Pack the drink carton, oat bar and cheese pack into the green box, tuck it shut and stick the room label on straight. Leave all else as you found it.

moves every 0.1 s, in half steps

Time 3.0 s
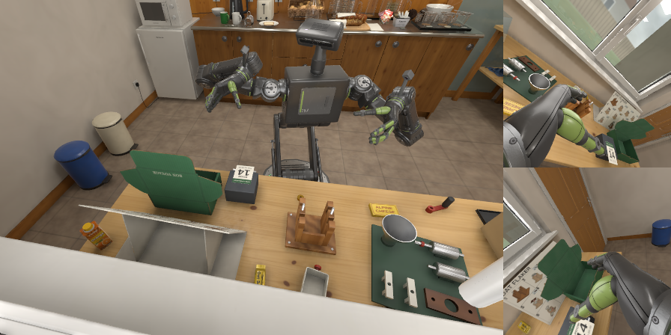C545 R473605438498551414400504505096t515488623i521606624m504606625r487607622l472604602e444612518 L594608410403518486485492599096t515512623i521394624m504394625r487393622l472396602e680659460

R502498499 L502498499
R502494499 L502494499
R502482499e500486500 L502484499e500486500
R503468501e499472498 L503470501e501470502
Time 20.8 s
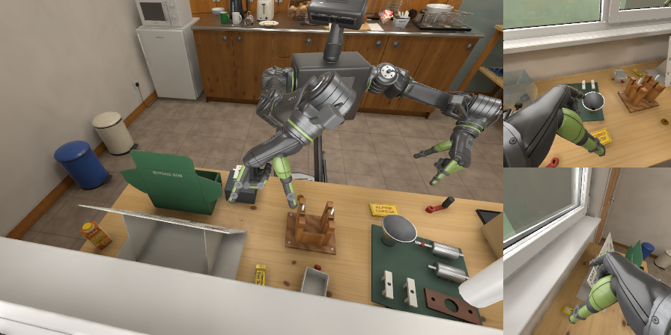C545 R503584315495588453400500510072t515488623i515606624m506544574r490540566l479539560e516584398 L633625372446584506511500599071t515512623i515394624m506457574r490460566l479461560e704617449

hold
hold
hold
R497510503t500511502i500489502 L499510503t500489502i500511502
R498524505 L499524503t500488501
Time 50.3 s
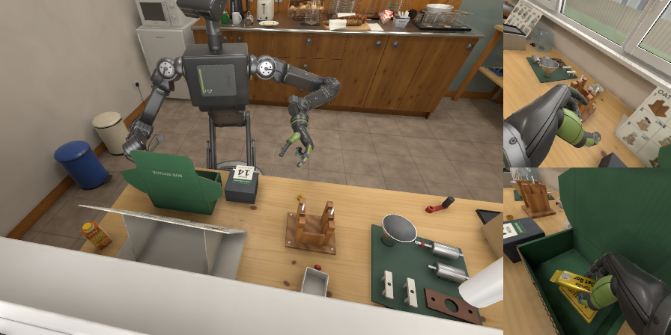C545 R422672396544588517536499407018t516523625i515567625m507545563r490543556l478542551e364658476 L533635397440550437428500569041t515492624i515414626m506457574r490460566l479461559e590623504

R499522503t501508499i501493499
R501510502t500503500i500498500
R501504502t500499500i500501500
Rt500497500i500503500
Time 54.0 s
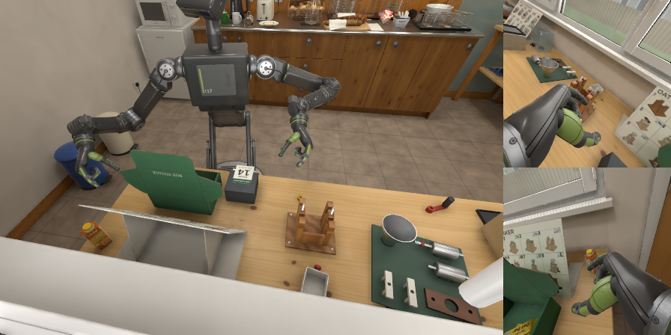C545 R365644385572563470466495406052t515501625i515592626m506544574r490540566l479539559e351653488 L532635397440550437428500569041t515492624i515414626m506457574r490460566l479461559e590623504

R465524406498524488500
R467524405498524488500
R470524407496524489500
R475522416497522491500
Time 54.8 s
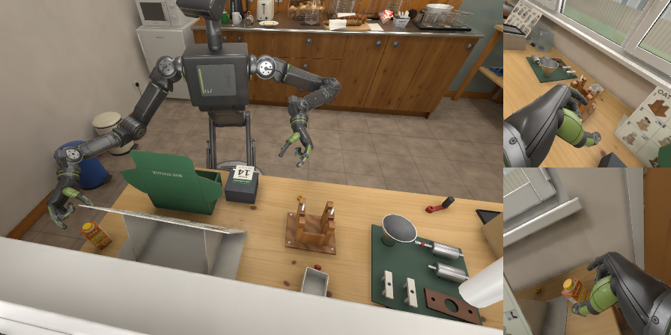C545 R354652351570550449441501420052t515501625i515592626m506544574r490540566l479539559e362647465 L532635397440550437428500569041t515492624i515414626m506457574r490460566l479461559e590623504

hold
hold
hold
R508506497498502501500
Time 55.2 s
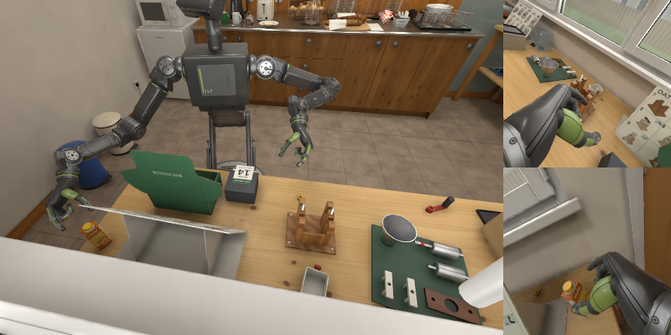C545 R353652350569550448440500420052t515501625i515592626m506544574r490540566l479539559e362647464 L532635397440550437428500569041t515492624i515414626m506457574r490460566l479461559e590623504

R516514492
R527528486500504500500
R532538483500504500500
R533544480
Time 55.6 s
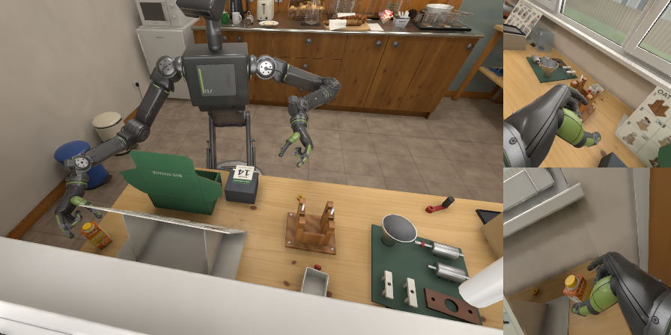C545 R359660346568550447438500421052t515501625i515592626m506544574r490540566l479539559e366649463 L532635397440550437428500569041t515492624i515414626m506457574r490460566l479461559e590623504

R529542479
R522534484
R517526488t500503500i500497500
R511516494
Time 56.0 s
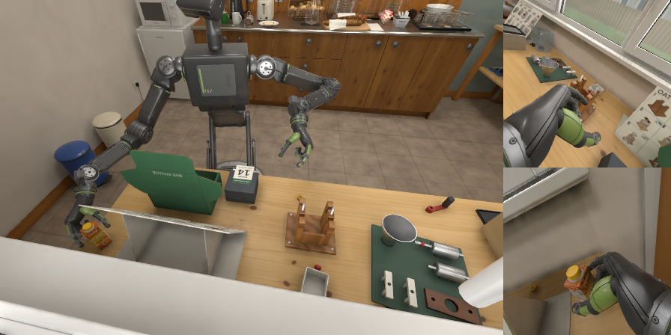C545 R364667342568550447438500421049t515503625i515590626m506544574r490540566l479539559e370650460 L532635397440550437428500569041t515492624i515414626m506457574r490460566l479461559e590623504

R506508498i500497500
Rt500502500i500497500
Rt500502500i500497500
Rt500502500i500496500 L501498502
Rt500502500
Rt500502500i500496500
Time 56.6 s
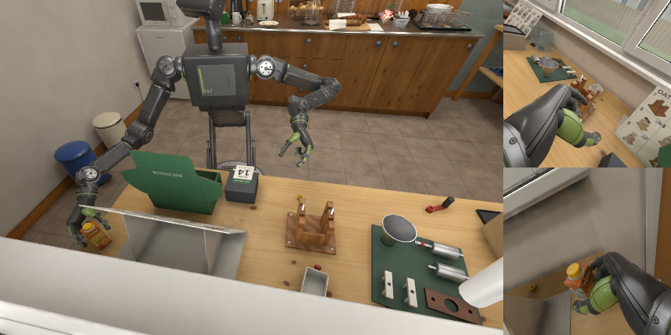C545 R364668342568550446438500421043t515506625i515585626m506544574r490540566l479539559e371650460 L532635397440550437428500569041t515492624i515414626m506457574r490460566l479461559e590623504

R501498502t500502500i500496500
Rt500502500i500496500
Rt500502500i500496500
Rt500502500i500495500
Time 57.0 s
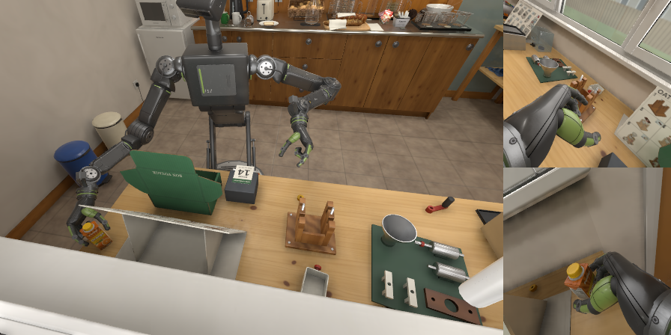C545 R365668342568550446438500422038t515508625i515579626m506544574r490540566l479539559e371650460 L532635397440550437428500569041t515492624i515414626m506457574r490460566l479461559e590623504

Rt500503500i500495500
Ri500494500
Rt500503500i500494500
Rt500503500i500494500
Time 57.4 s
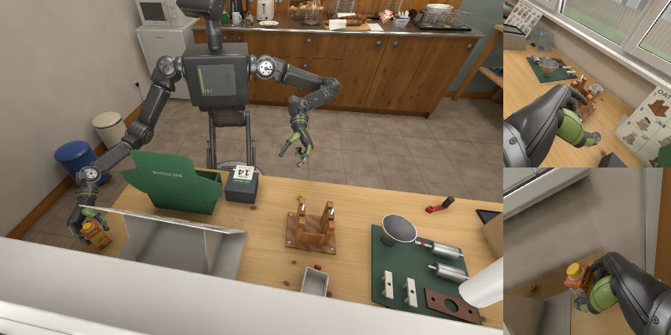C545 R365668342568550446438500422032t515512625i515573626m506544574r490540566l479539559e371650460 L532635397440550437428500569041t515492624i515414626m506457574r490460566l479461559e590623504

Rt500504500i500499500
Rt500505500
Rt500503500i500494499
Rt501508499i501487498m500500498r500500498l500500499
R498492501t501513498i502482496m500500497r500500497l500500497
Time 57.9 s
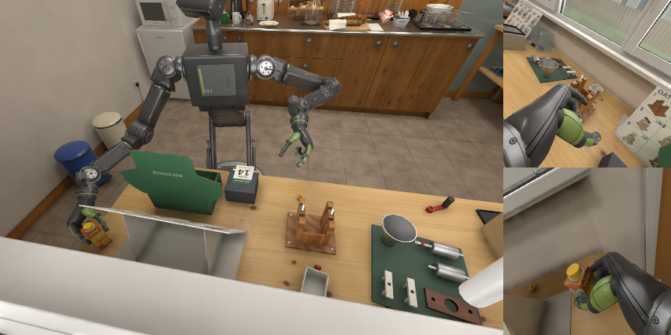C545 R365668342568550446438500422029t515514625i515571626m506544574r490540565l479539559e371650460 L532635397440550437428500569041t515492624i515414626m506457574r490460566l479461559e590623504

R499484503t501514498m500500497r500500497
R498466505499500503500t501517498i502484496m500500497r500500497l501500497
R498450511499498504500m500500497r500500497
R493434523501496508500m500500497l501501498
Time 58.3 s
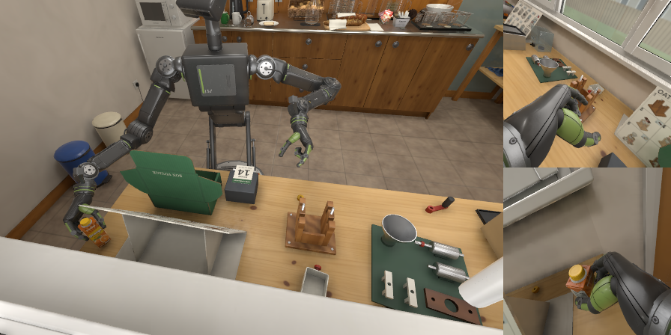C545 R364662343567551447438499421028t514514625i516569626m506544569r490540561l479539555e370650461 L532635397440550437428500569041t515492624i515414626m506457574r490460566l479461559e590623504

R492422537503494514500m500500497r500500497l500501498
R487416553505490521500
R487418568507488527500t503516498m500500497r500501497l500500498
R490420575508486529500
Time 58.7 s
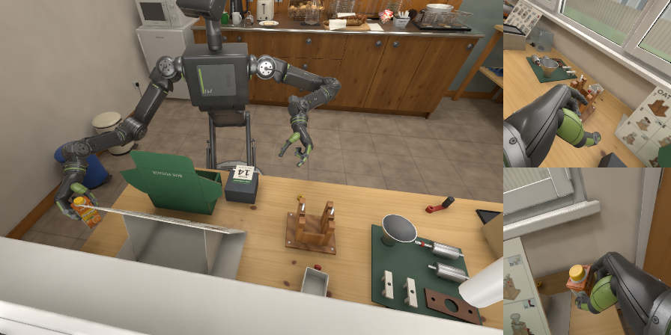C545 R361646354561563453444493418028t514514625i516569626m506544566r490540558l479540553e361648467 L532635397440550437428500569041t515492624i515414626m506457574r490460566l479461559e590623504

R495424578508486529500m500500497l500501498
R501426582509486531500
R506430585509486531500m500501499r500501499
R517436587509484531500
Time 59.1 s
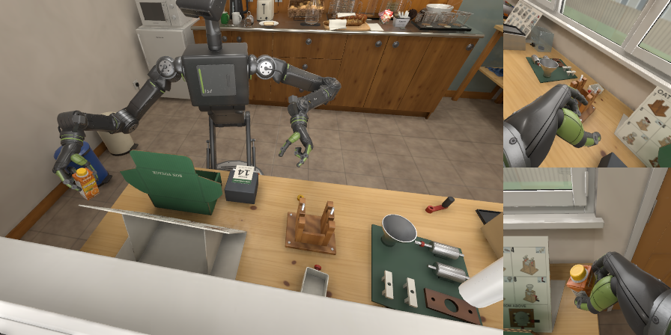C545 R361631372548579462455486412028t515514625i516569626m506544563r490541557l478541551e350643474 L532635397440550437428500569041t515492624i515414626m506457574r490460566l479461559e590623504

R528444588509484531500
R542458585509484531500r499502499
R558470582509484531500
R574486572509486531500
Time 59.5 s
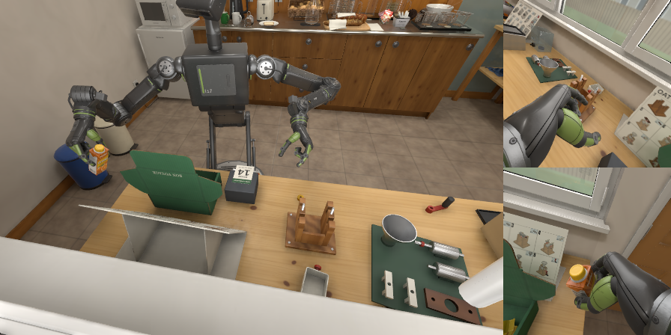C545 R369623391531591472468482407028t515514625i516569626m506545563r490543556l478541551e342637480 L532635397440550437428500569041t515492624i515414626m506457574r490460566l479461559e590623504

R584500560511486532500
R592514546511484532500
R598526534509484531500
R602534520509484531500
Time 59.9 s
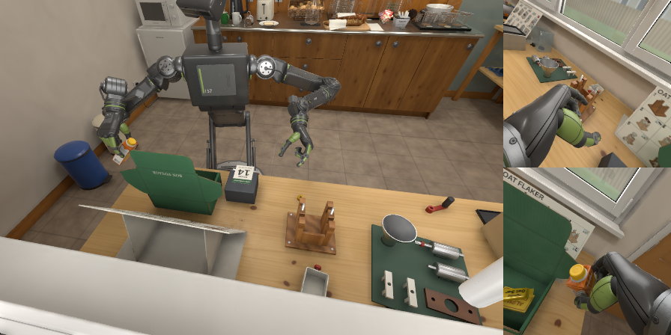C545 R388627402510598480483482403028t516514625i516569626m506545563r490543556l478541551e344635474 L532635397440550437428500569041t515492624i515414626m506457574r490460566l479461559e590623504

R602538507509484533500
R602540496509486533500
R600542491509486533500
R599542485509484531500
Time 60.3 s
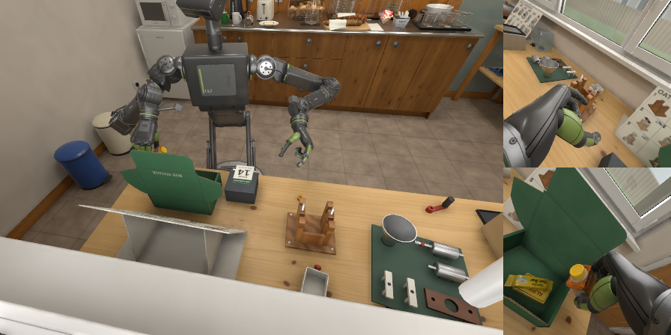C545 R409637402486598487497487401028t516514625i516569626m506545563r490543556l478541551e359636458 L533635397440550437428500569041t515492624i515414626m506457574r490460566l479461559e590623504

R597542479507484532500
R595542474507486533500
R591540469509486533500
R580534468508488529500t500517497
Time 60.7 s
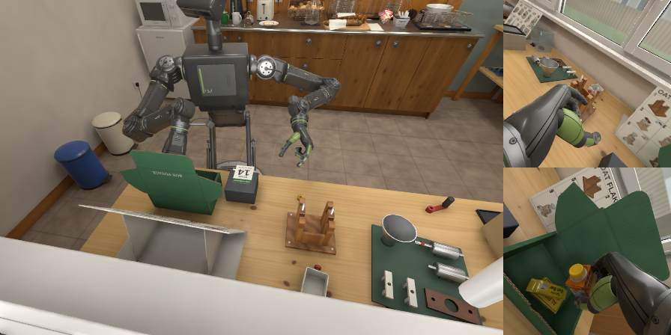C545 R429646396463592491510494401028t516514625i516569626m506545563r490543556l478541551e379635445 L533635397440550437428500569041t515492624i515414626m506457574r490460566l479461559e590623504

R566526471504490524500
R548518479503492516500
R529510486503494508500
R511502494501496504500
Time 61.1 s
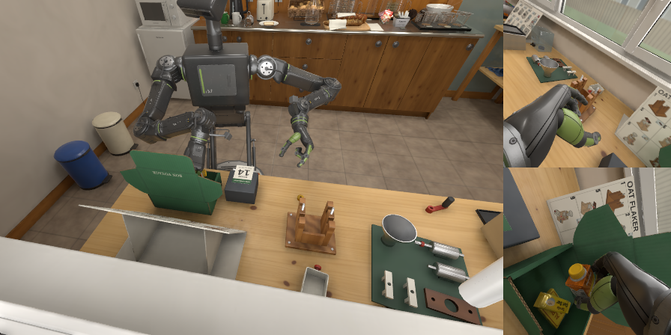C545 R440651390451587492517500401028t516514624i516569626m506545563r490543556l478541551e391633441 L533635397440550437428500569041t515492624i515414626m506457574r490460566l479461559e590623504

Rt499516498
hold
hold
R496506495499500498500
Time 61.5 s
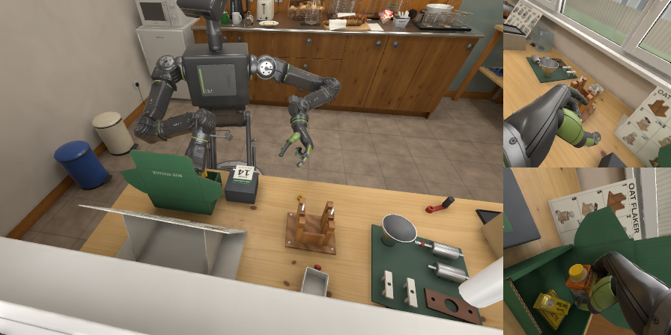C545 R441651390450586491517500402028t515514624i516569626m506545563r490543556l478541551e392633441 L533635397440550437428500569041t515492624i515414626m506457574r490460566l479461559e590623504

R492518490
R490536489
R492552488499502498500
R495568493e492524513
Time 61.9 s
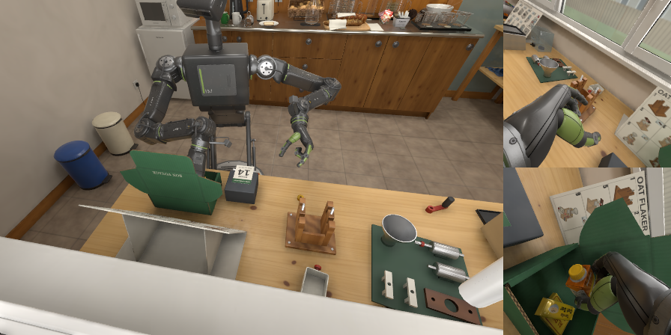C545 R439659387451587492517500401028t515514624i516569626m506545563r490543556l478541551e390637443 L533635397440550437428500569041t515492624i515414626m506457574r490460566l479461559e590623504

R497572497
R498564501
R499552503
R499538503
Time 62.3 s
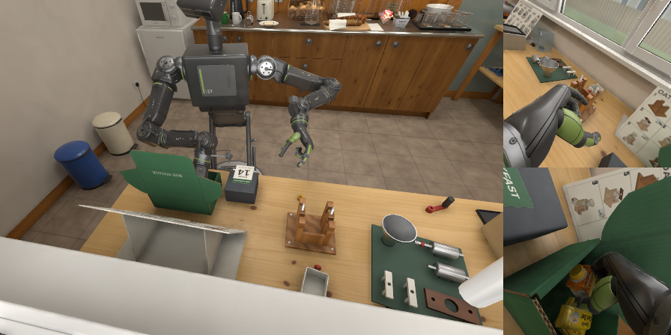C545 R439674386451587492516500401028t515514624i516569626m506545563r490543556l478541551e389642446 L533635397440550437428500569041t515492624i515414626m506457574r490460566l479461559e590623504

R499526503t500512498i501488497
R499512503t500504500i500496500
R499504503t500499500i500501500
R499500503t501497500i501503500
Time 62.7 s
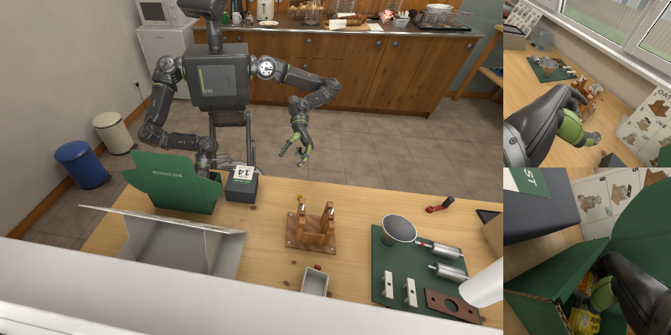C545 R439678386451587492516499401030t514513624i515571626m506545563r490543556l478541551e389644447 L533635397440550437428500569041t515492624i515414626m506457574r490460566l479461559e590623504

Rt501495500i501504500
Rt501493500i500512499m500499505r500498504l500500503
Rt500498500i499511499m500500506r500499503l500499503
Rt500502500i499506499m500500506r500498507l501498506
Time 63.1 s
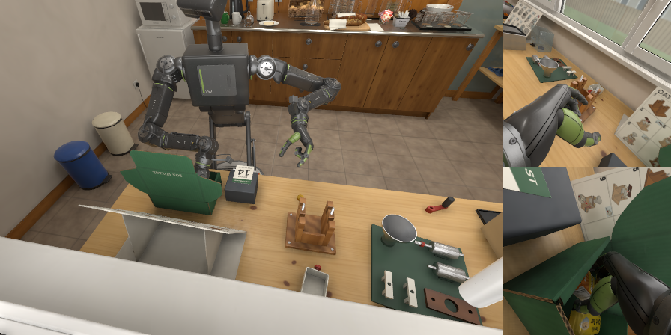C545 R439678387451587492516500401041t515508624i516582625m506544567r490542559l478541553e389644447 L533635397440550437428500569041t515492624i515414626m506457574r490460566l479461559e590623504

Rt500504500m500500506r500499504
Ri500498500m500499505r500500504l500500503
Rr500500502l500500502
Rr500500502
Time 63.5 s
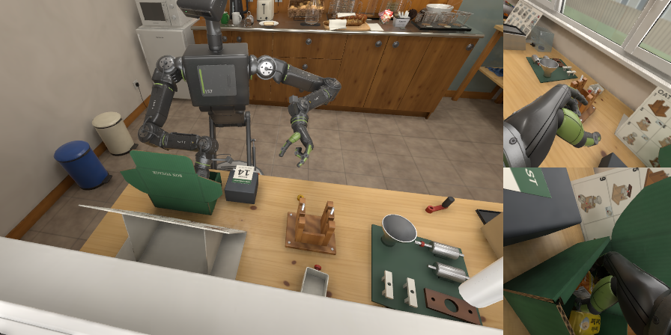C545 R439678387451587492516500401036t515511624i515582625m506543574r490541564l478539559e389644447 L533635397440550437428500569041t515492624i515414626m506457574r490460566l479461559e590623504

hold
Rr500500501l501500501 L498496501t500495500i499505500
R498490501r500499501 L497490491t500489500i499511500
R496478501 L498484477t500489500i500511500
R496460501 L500474458498502501500t500490500i500513500
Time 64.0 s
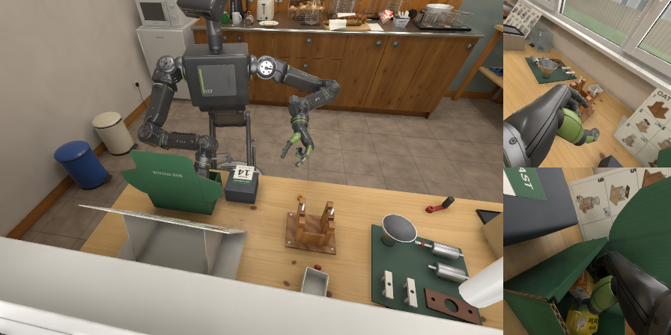C545 R439676387451587492516500401036t515512624i515582625m506543574r490540566l479539559e389643447 L533634394440550437428500569028t515483625i515424626m506457574r490460566l479461559e589625501

R499440503 L500464439497504503500t500491500i500506500
R507422502497498499500 L499454422497504503500t500492500i500507500e473518429
R516414503496498495500 L497448412497504503500t500499500i500506499
R535418505494496489500e520466478 L498444408497504503500t500495499i501512498m500500498r500499498l500500498
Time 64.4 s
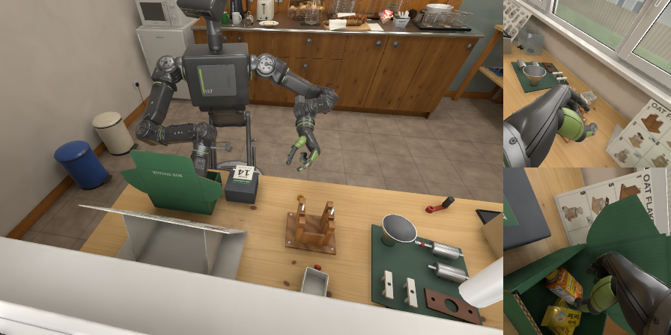C545 R441661387453588490517498402036t515512624i515582625m506543574r490540566l479539559e390638443 L533625378437547439430500572014t515474625i515433626m506457574r490460566l479461559e583630486

R553426507493494486500 L498446408495504504500t500498499i500503499m500499500r500499500l500500501
R570432507491492480500 L499448411495504504500t501494499i501504499m500500499r500500499l501500500
R582438505490492476500 L499452418t500500501i499496501m500500502r500500501l500500501
R583434501490492476500 L499460435496502501500t500501501
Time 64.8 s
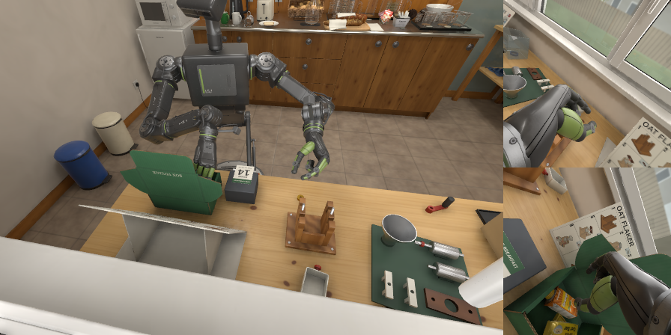C545 R457646387467592481522488403036t515512624i515582625m506543574r490540566l479539559e399633440 L532614357433544440433500574008t515470624i516438625m506457573r490459565l479461559e574628469

R575430497490490476500 L500472456r500500501
R564422490488490479500 L500482477498500501500
R554416486488492479500 L499490492
R538408476490492478500e517446481 L497496499
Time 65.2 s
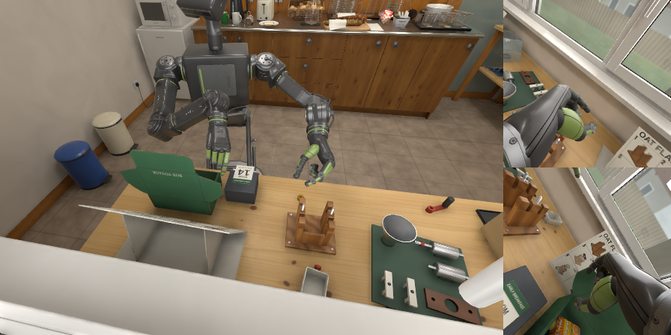C545 R473630385484595472525477406036t515512624i515582625m506543574r490540566l479539559e409627437 L533610351432543440434500575011t515472625i515435626m506457575r490459566l478461559e570626463

R521404469491492480500e499434479
R500402464490494482500e490442484
R484404461492494484500e488452489
R471404459492494484500e482454491
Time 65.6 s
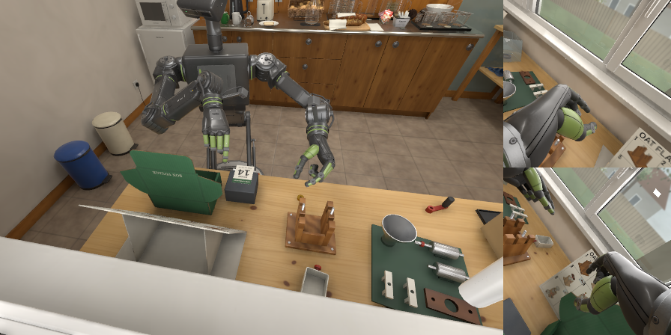C545 R475609377499594466527468409036t515512624i515582625m506543574r490540566l479539559e407614433 L532610350432543440434500575011t515472625i515435626m506457575r490459566l478461559e570626463

R463406460492494484500e479462495 L499496503
R460418465494496487500
R465432472494496489500
R472450480495498493500
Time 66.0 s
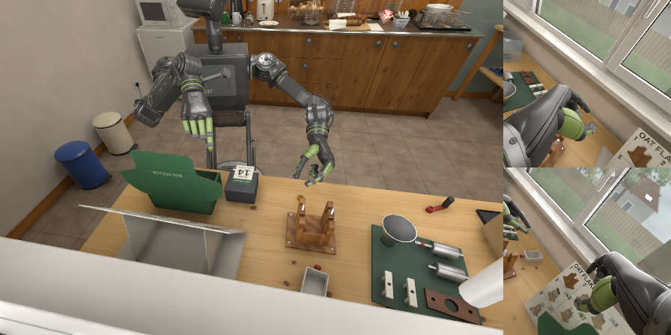C545 R468591369510592462527461412036t515512624i515582625m506543574r490540566l479539559e403606432 L532610350432543440434500575011t515472625i515435626m506457575r490459566l478461559e570626463

R481468488497498497500
R490484497
hold
R497498503
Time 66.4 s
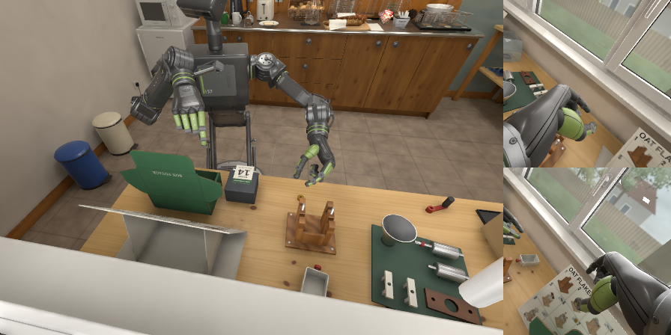C545 R466587367511591461527459413036t515512624i515582625m506543574r490540566l479539559e403604432 L533610350432543440434500575011t515472625i515435626m506457575r490459566l478461559e570626463

hold
R497498503499500498500
hold
hold
R498498501 L497496503
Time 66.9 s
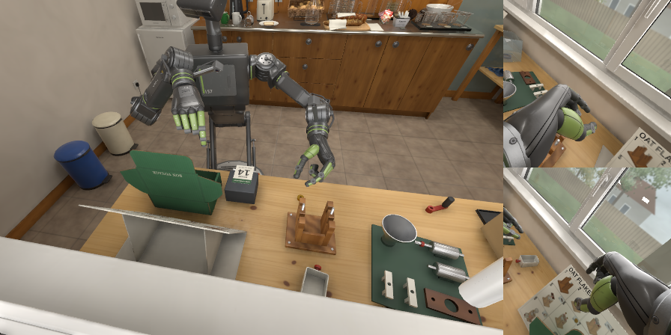C545 R466587367512591461527459413036t515512624i515582625m506543574r490540566l479539559e402604432 L533610350432543440434500575011t515472625i515435626m506457575r490459566l478461559e570626463

hold
hold
hold
B496499497
B485496488
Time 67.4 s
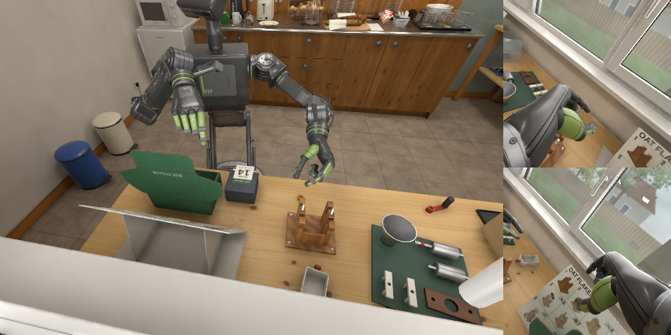C545 R465587367512591461526459413036t515512624i515582625m506543574r490540566l479539559e402604433 L532610350432543440434500575011t515472625i515435626m506457575r490459566l478461559e569626463

B471492475
B458488464
B449486458
B447486457
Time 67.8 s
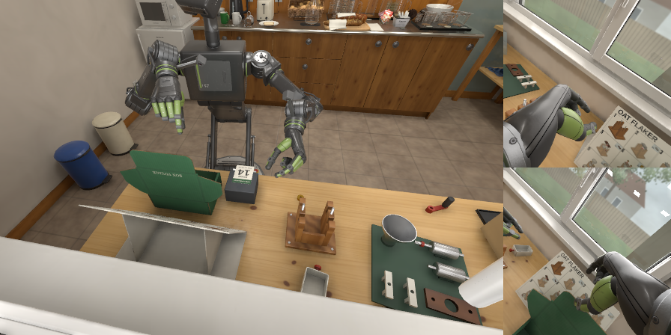C545 R445587384508591460518459411036t515512624i515582625m506543574r490540566l479539559e388604456 L509609362427543447442501581011t515472625i515435626m506457575r490459566l478461559e559626470

L500500500 B451487459
B460490466
B473493477
B489497490
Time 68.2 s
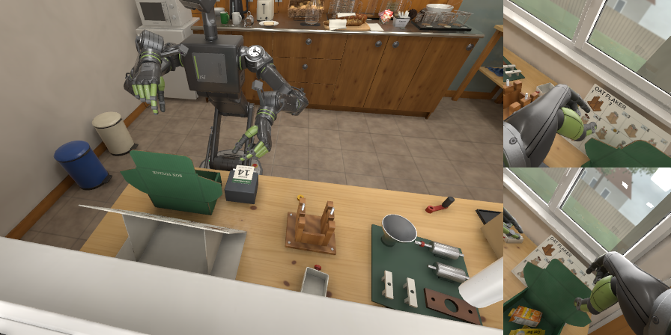C545 R426586405504591459508459409036t515512624i515582625m506543574r490540566l479539559e378604481 L488609376422543455450501587011t515472625i515435626m506457575r490459566l478461559e547626477

hold
hold
hold
hold
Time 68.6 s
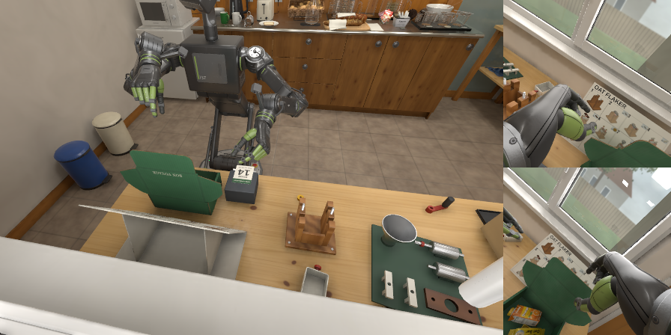C545 R426588403503591460508460409036t515512624i515582625m506543574r490540566l479539559e377604482 L488611374421543455451500587011t515472625i515435626m506457575r490459566l478461559e547626477

hold
hold
hold
hold
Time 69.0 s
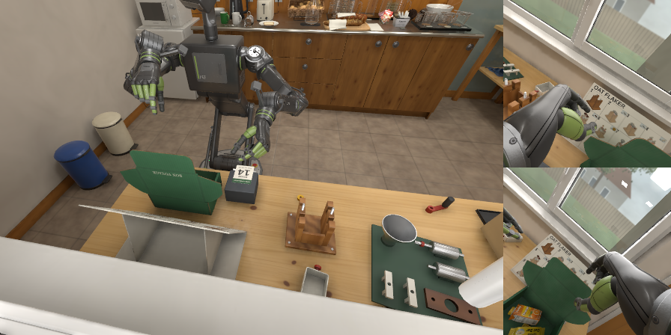C545 R426587405503591459508459409036t515512624i515582625m506543574r490540566l479539559e377604482 L488610375421543455451501587011t515472625i515435626m506457575r490459566l478461559e547626477

hold
R498508505 L499508503
R498520505 L498520505
R497540503 L497540503
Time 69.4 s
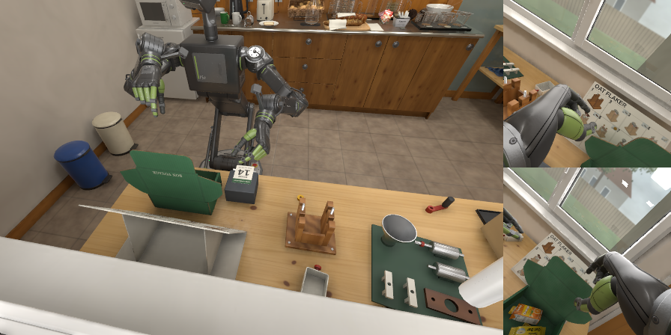C545 R426589405503591459508459409036t515512624i515582625m506543574r490540566l479539559e377606482 L487612375421543455451501587011t515472625i515435626m506457575r490459566l478461559e547627478

R495558504 L498556501
R495564504500502500500 L498564501
R497560503 L496560501
R497544503 L497546503
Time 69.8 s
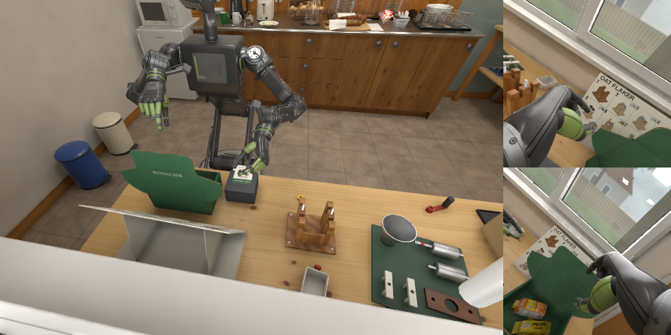C545 R425603405503591459507459409036t515512624i515582625m506543574r490540566l479539559e374616484 L487626375421542455451500587011t515472625i515435626m506457575r490459566l478461559e547633481

R497528503 L499528503500502500500
R499512503 L499512503
R499502503 L499502503500500500500
hold
